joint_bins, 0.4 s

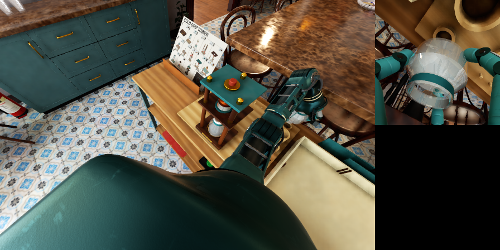R joints 4 59 53 -45 -89 -95, 717 -134 131, 32 -11 -94, 2 99 -11, 80, tips 0 -47 152, 44 25 152, -41 23 152. Torso joints 570. Base. Head 38 59. Camera 84 42 670, 41 32 -85, 62 -79 0

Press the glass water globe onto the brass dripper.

128 116 200 156 114 52 112 128 128 128 128 128 128 128 128 128 128 128 128 128 128 128
